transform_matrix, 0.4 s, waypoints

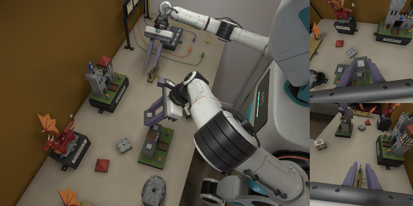R 591 -226 951, 3 72 -70, 100 -4 0, 29. L 495 80 992, 54 18 -82, 32 -95 0, 43. Base. Camera 349 446 1715, 17 -51 -84, -95 -31 0
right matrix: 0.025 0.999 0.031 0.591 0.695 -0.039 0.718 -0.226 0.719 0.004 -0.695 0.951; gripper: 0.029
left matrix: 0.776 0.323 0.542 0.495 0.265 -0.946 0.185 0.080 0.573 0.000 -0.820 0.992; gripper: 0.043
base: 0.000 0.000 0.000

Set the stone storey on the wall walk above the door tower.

right matrix: 0.025 0.999 0.031 0.591 0.695 -0.039 0.718 -0.225 0.719 0.004 -0.695 0.950
left matrix: 0.588 0.697 0.411 0.486 0.570 -0.717 0.401 0.114 0.574 -0.002 -0.819 1.000; gripper: 0.033
